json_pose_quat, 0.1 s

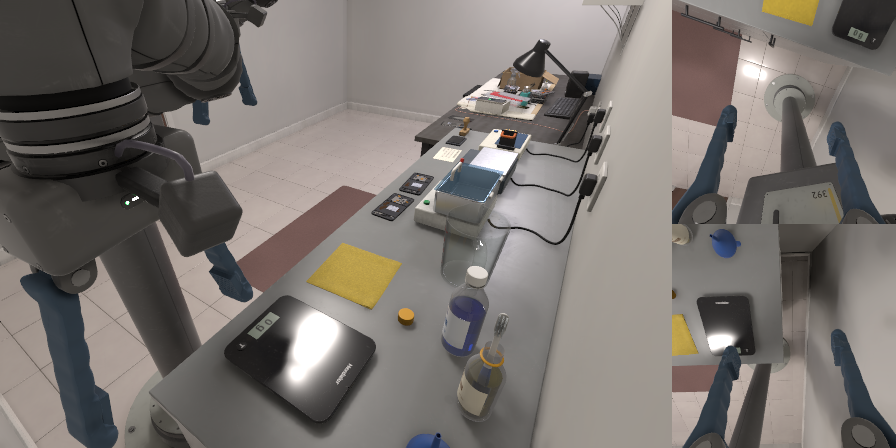R 461 -524 296, 0 0 -100, -39 -92 0, 124. L 340 -17 338, 0 0 -100, -39 -92 0, 124. Camera 602 -687 526, -6 82 -56, 100 7 -2
{"right": {"position": [0.461, -0.524, 0.296], "rotation": [0.000, 0.980, -0.198, 0.000], "gripper": 0.124}, "left": {"position": [0.340, -0.017, 0.338], "rotation": [0.001, 0.980, -0.197, 0.000], "gripper": 0.124}}

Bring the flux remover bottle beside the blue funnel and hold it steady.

{"right": {"gripper": 0.084}}
